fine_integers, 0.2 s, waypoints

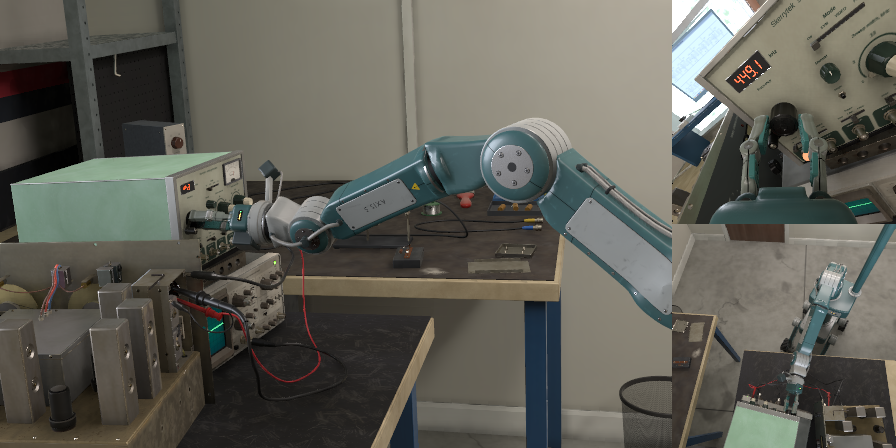R 834 132 1118, 96 29 0, 23 -79 -57, 27. Base. Camera -292 1117 1476, 63 -74 -25, -77 -64 -6
83409,13159,111784,-18481,3001,-16814,2747,0,0,0

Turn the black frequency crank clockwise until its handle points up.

83448,13218,111886,-16268,6671,-13758,35,14,-4,0
